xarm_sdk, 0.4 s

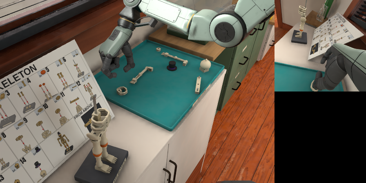R 617 45 120, -17 4 -98, 39 92 -3, 18, tips 22 30 129, 23 81 131, 8 53 86, -13 48 77. Camera 165 718 694, 38 -68 -63, -87 -49 0
arm.set_servo_cartesian([617.2, 45.1, 120.0, -178.3, -10.0, 156.9])
arm.set_gripper_position(132)
arm.move_thumb(21.5, 30.1, 128.8)
arm.move_index(22.8, 81.4, 130.5)
arm.move_middle(8.0, 52.6, 86.2)
arm.move_ring(-13.5, 48.2, 76.9)

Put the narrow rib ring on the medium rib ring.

arm.set_servo_cartesian([633.5, -5.9, 55.2, -179.5, -5.0, 150.2])
arm.set_gripper_position(215)
arm.move_thumb(22.1, 23.2, 129.2)
arm.move_index(21.5, 90.0, 130.5)
arm.move_middle(8.0, 52.6, 89.4)
arm.move_ring(-13.5, 48.2, 80.0)
